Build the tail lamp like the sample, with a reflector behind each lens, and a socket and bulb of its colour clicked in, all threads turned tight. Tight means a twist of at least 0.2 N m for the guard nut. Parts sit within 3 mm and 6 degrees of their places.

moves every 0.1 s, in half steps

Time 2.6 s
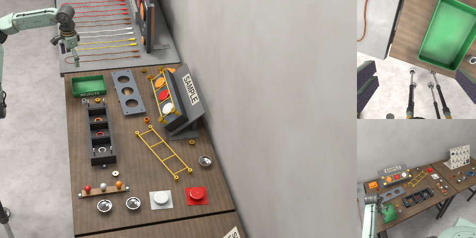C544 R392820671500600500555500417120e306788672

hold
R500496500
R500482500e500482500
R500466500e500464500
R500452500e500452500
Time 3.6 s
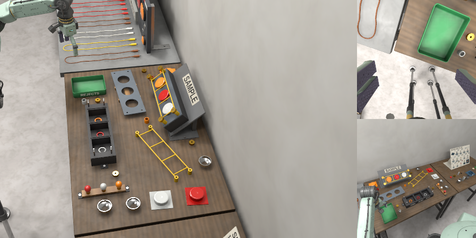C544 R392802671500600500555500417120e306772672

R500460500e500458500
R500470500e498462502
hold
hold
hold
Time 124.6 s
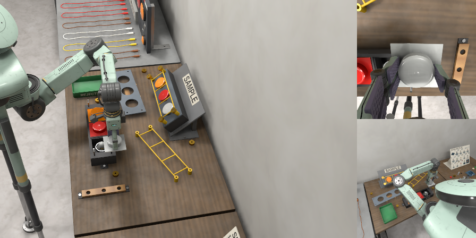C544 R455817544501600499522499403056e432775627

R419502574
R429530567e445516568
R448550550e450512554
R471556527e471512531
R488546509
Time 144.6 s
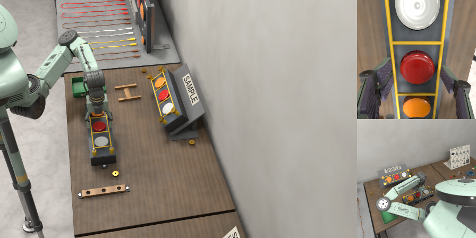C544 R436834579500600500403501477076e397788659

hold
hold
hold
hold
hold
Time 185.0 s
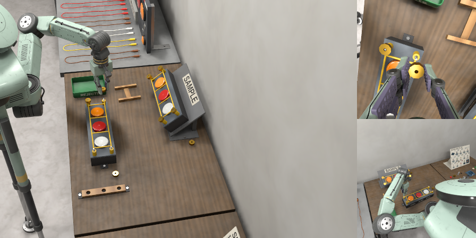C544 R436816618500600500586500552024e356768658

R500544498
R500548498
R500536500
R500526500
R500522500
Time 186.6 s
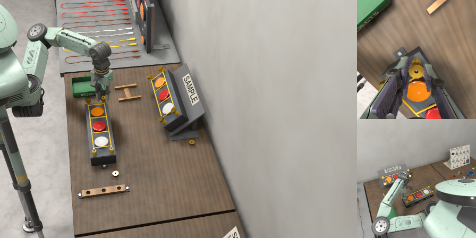C544 R436829617500600500589500454024e362786665

R502502500498624500500e502504502
R500502500500626498500e500504500
R500502500500626498500e498498498
R500502500498628498500e500500498
R502500500498626500500e500498500
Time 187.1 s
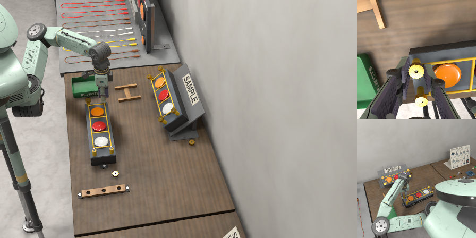C544 R436829617500600500497500400024e361785665

R500500500500626500500e502504502
R500500500498624500500e502506502
R500500500498626500500e498496498
R500500500498626498500e500506500
R500500500498626498500e502506500
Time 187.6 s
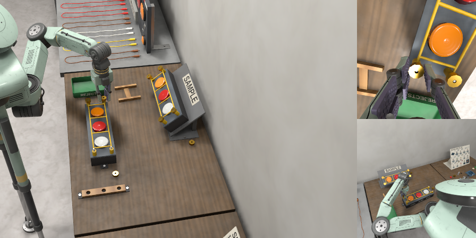C544 R436829617500600500409500459024e361786665

R500500500500626500500e500494498
R500500500500624498500e502504500
R500500500500626498500e500504500
R500500500498624498500e498498498
R500500500498626498500e496498498
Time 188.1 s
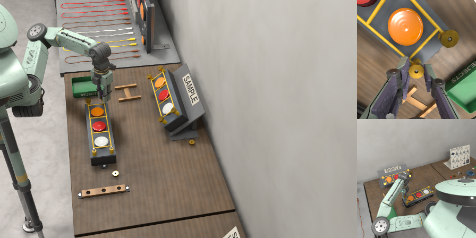C544 R436829618500600500424500565024e362786665

R500500500498624498500e496498498
R500500500498624498500e508520504
R500500500498616498500e516542509
R500500500498574498500
R500500500500522500510
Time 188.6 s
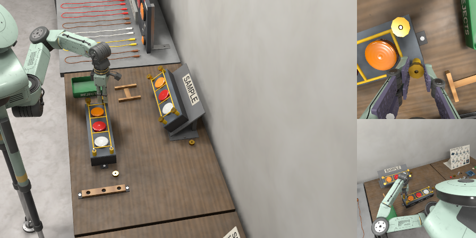C544 R436829618500600500512500599024e363791667

R500500500500456500507e492478494
R500500500500404500500e479454489
R500500500500378500500e473440483
R500500500500378500500e473436479
R500498500498378500500
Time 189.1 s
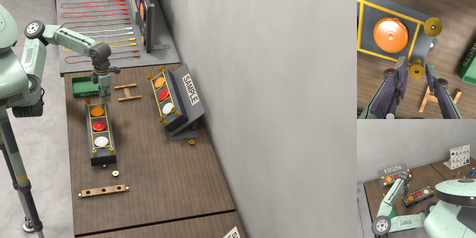C544 R436829617500600501439499579031e359779663

R500498500500378500500e487470489
R500500500500376500500e498496498
R500502500500376500500e500500500
R500500500500376500500e500496498
R500500500500376500500e502502500
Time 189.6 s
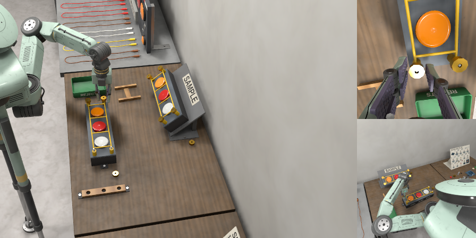C544 R436829617500600500402500480031e358775662

R500500500500374500500e502506502
R500500500500376500500e502498498
R500500500500376502500e502500500
R500500500500376502500e502504502
R500500500500374500500e500500500
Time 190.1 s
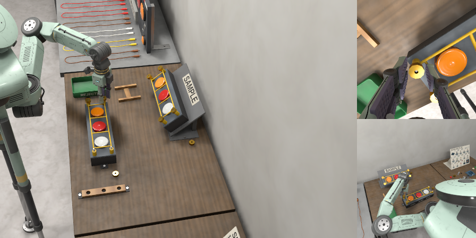C544 R436829617500600500475500403031e358776662

R500500500500374500500e498500500
R500500500500376500500e502506502
R500500500500376500500e500502500
R500500500500374500500e500494496
R500500500500376502500e502500500
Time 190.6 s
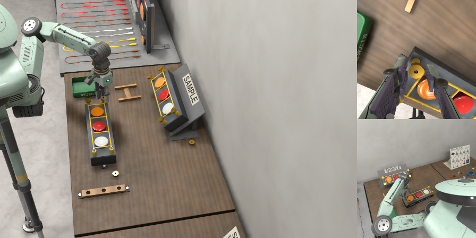C544 R436829617500600500577500436031e357775662

R500500500500376502500e502504502
R500500500500376500500e498496498
R500500500500376500500e496494498
R500500500500386500500e496488494
R500500500500426500500
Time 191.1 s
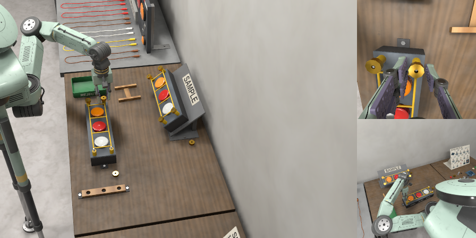C544 R436829617500600500592500539031e357774661

R500500500500478500485
R500500500500544500500
R500500500500596500500
R500500500500620500500
R500500500500626500500e521554519
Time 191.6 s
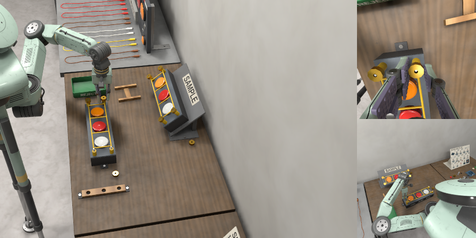C544 R436829617500600500600500497024e360783664

R500500500500624500500e510522508
R500500500500624500500e502504502
R500500500500626500500e502500500
R500500500500624500500e498498500
R500500500498622498500e496492496
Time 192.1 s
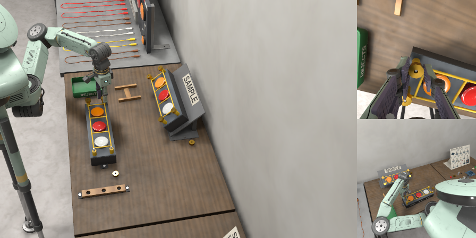C544 R436829617500600500541500409024e362786665

R500500500498626500500e500504502
R500500500498626500500e500504502
R500500500498624500500e496498500
R500500500498624498500e500504500
R502500500498624498500e500504500
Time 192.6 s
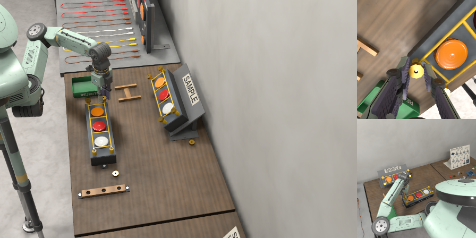C544 R436829617500600500436500424024e361785665

R502500500498626500500e500500500
R502500500500626500500e500502502
R502500500500622500500e502502502
R502500500498622500500e502500500
R502500500498624498500e498498498
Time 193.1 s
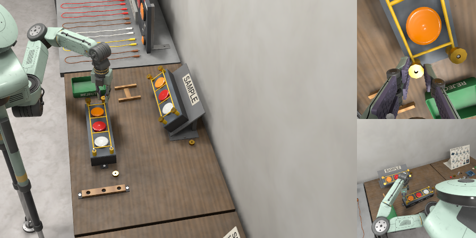C544 R436829618500600500403500525024e362786665

R502500500498626498500e496492496
R502500500500626498500e502504500
R502500498500624498500e502506502
R502500498498624500500e504506502
R502500498498618500500e500504502
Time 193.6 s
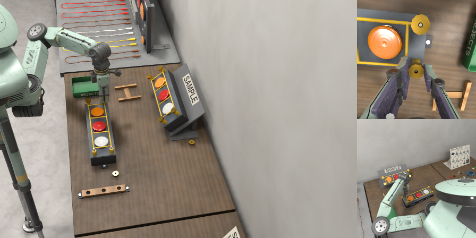C544 R436829618500600501480499598024e362786665

R500500498498576498500
R500500498498530498500
hold
hold
R500498498498450500510e490470490
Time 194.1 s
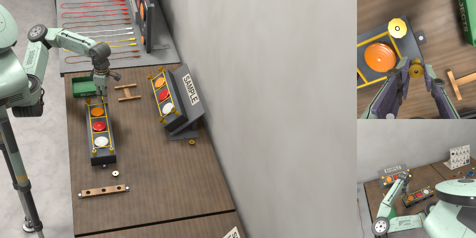C544 R436829618500600501515499599024e362787666

R500498498500400500507
R500500498500376500500e475434477
R500500500498376500500e481456483
R500500502498376500500e490478490
R500500502500376500500e498496498
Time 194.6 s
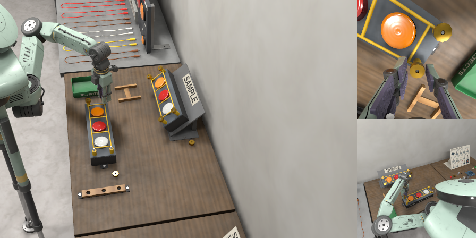C544 R436829617500600500423500564031e358776662

R500500500500376502500e502504502
R500500498500374500500e502502500
R500500500500376500500e500496498
R500500500500376500500e504502500
R500500500500374502500e502504502
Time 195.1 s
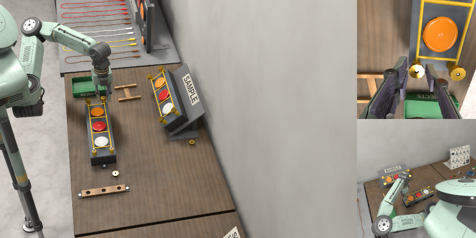C544 R436829617500600500409500458031e358776662

R500500500500376502500e502496498
R500500500500374500500e500500500
R500500500500374500500e500506502
R500500500500376500500e500500500
R500500500500374502500e500498500
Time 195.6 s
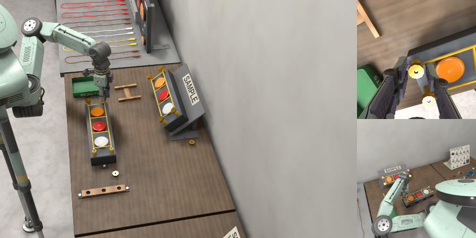C544 R436829617500600500498500400031e358776662

R500500500500376502500e502504502
R500502500500376500500e500502500
R500500500502378500500e498496498
R500500500500374500500e500502500
R500500500500376500500e502506502
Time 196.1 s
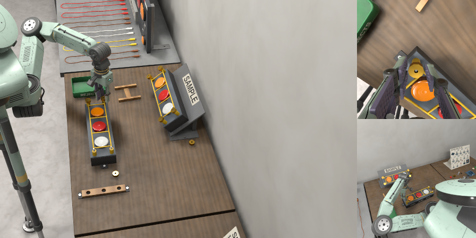C544 R436829617500600500589500454031e358776662

R500500502500374500500e498496498
R500500500500374502500e498494498
R500500500500384500500e496486494
R500500500500426500500
R500500500500478500485
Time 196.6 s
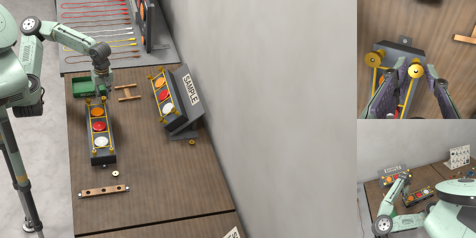C544 R436829617500600500587500550031e357773661

R500500500500546500500
R500500500500596500500
R500500500500620500500
R500500498500626500500e521552517
R500500500498624500500e510522506
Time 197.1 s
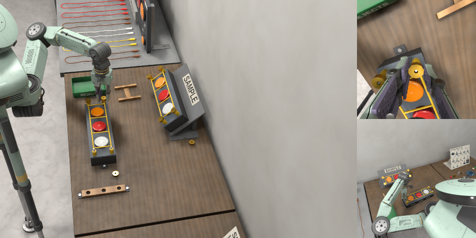C544 R436829617500600500597500475024e361785665

R500500500498624500500e498498500
R500500500500624498500e502504500
R500500500500626498500e502504500
R500500500500622500500e496496500
R500500500498624500500e500504502
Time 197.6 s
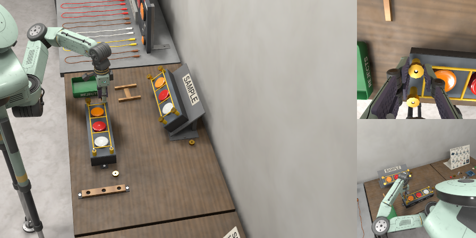C544 R436829617500600500520500402024e362785665

R500500500498626500500e500500500
R500500500498626500500e498494498
R500500500498624498500e500500498
R500498500498624498500e498502500
R502498500498626500500e500504502
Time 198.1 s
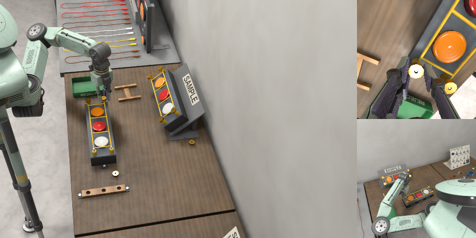C544 R436829617500600500420500441024e361785665

R502498500500624500500e502504502
R502498500500624500500e500498500
R502498500498624500500e500502502
R502498500498626500500e500504502
R502498500498626498500e498496498
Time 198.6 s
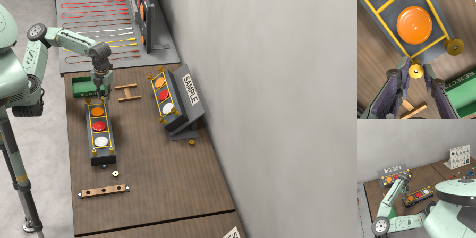C544 R436829618500600500411499546024e362786665

R502498500500626498500e500506502
R502498500500624498500e500506502
R502498498498622498500e496494498
R502498498498616500500e500498500
R502498498498574500500
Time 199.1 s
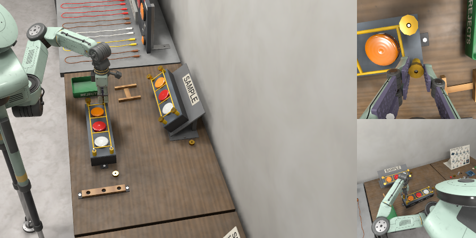C544 R436829618500600501502499600024e362786665

R500498498498520500510
R500498498500456498507e488480495
R500498500500406500500e477450485
R500500500500380500500
R500500500498372500500e481458485
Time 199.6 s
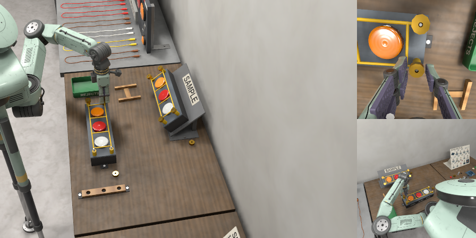C544 R436829617500600501459499591031e359779663

R500500500500374500500e490476490
R498500500500374500500e496492496
R500500500500376500500e500506502
R500500500500376500500e500502500
R500500500500374500500e500498498
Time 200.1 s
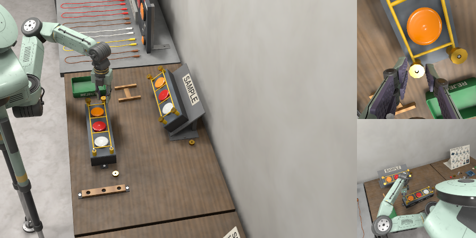C544 R436829617500600500400500503031e358776662

R500500500500374502500e502502502
R500500500500374500500e502504502
R500500500500374500500e500500500
R500500500500374500500e500500500
R500500500500376502500e502504502
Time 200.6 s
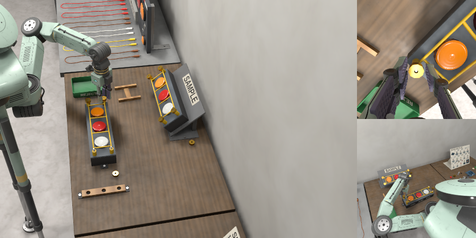C544 R436829617500600500455500411031e358776662

R500500500500376502500e500498500
R500500500500376500500e500498498
R500500500500376500500e500504502
R500500500500376500500e496496498
R502500500500376500500e498492496
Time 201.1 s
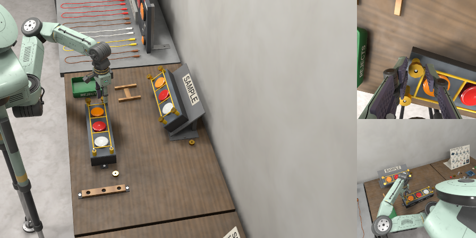C544 R436829617500600500561500420031e358776662

R500500500500376502500e500498500
R500500500500378502500e500498500
R500500500500378500500e496500500
R500500500502376500500e500504502
R500500500500382500500e500494496
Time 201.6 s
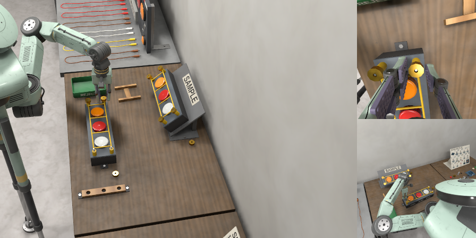C544 R436829617500600500598500521031e357775662

R500500500500426500500
R500500502500472500500
R500500500
hold
R500500498500508500485
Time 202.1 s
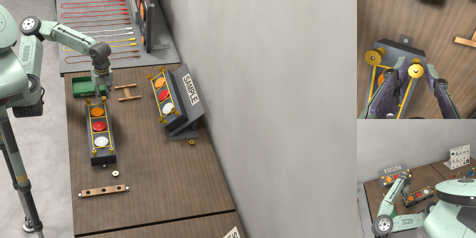C544 R436829617500600500586500551031e357774661

R500500500500550500500
R500500500500596500500
R500500500500620500500
R502500500500626500500e519552519
R502500500500624500500e510522508
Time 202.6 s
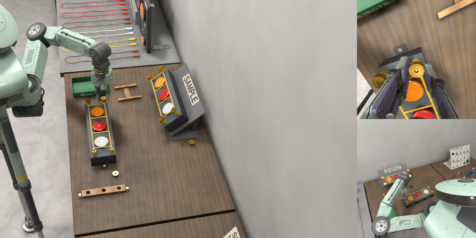C544 R436829617500600500597500476024e361785665

R502500500500626498500e498500500
R502500500498624498500e500504500
R502500500498626500500e502500500
R502500500498624500500e498492498
R502500500498624498500e496494498
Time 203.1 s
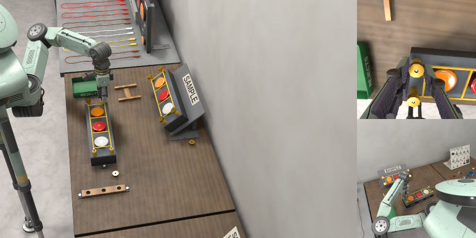C544 R436829617499600500519500402024e362785665

R502500500498624498500e498502500
R502500500498626498500e500504500
R502500498498626498500e502506502
R502500498498624498500e498500500
R502500498498626500500e500502502
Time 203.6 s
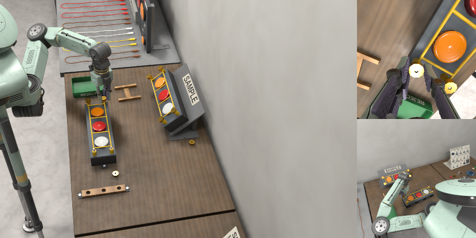C544 R436829618500600500420500440024e362785665

R502500498498624500500e502506502
R500500498498626500500e498498500
R500500498498626498500e498502500
R500500498498624498500e500504500
R500500498498624500500e498494498
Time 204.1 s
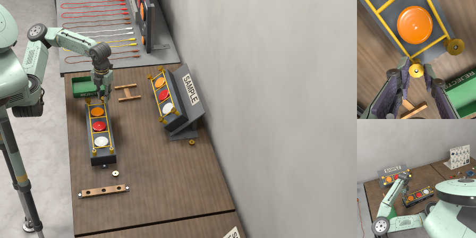C544 R436829618500600500411500546024e362786665

R500500498498626500500e496492498
R500500500498624498500e498504500
R500498500498626498500e498504500
R500498500498616500500e504512504
R500498500498576500500
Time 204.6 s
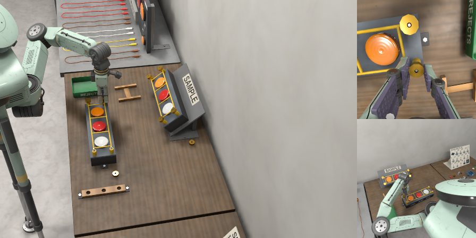C544 R436829617500600501501499600024e362786665

R500498500498522500510
R500498500500454500507e488474493
R500498500500404500500e477446483
R500500500500380500500e475436477
R500500500498374500500e481458485
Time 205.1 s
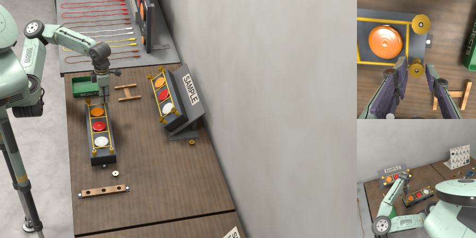C544 R436829617500600501459499591031e359779663

R500500500500374500500e492478492
R500500500500376500500e498494498
R500500500500378500500e500504502
R500500500500374500500e500502500
R500500500500376500500e500498498
